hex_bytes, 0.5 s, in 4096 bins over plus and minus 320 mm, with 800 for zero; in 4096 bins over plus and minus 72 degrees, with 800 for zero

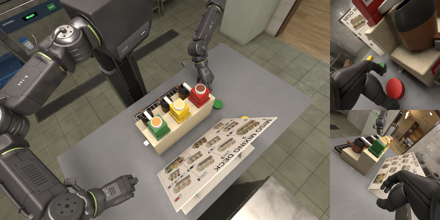R -182 549 22, 0 100 0, 84 0 55, 22, tips 13 22 104, 20 57 105, 6 56 105, -9 34 55, -18 33 50. L 134 696 507, 0 100 0, -48 0 88, 73, tips 13 3 105, 20 -83 106, 6 -82 106, -8 -34 55, -18 -33 50. Base. Camera 750, -9 88 47, 99 10 0

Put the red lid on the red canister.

800800800800800800BAA8008008008008008008008008008008008008008008007F67F38D98087F78014828037C4801800828801800838800800800800800800800800800800
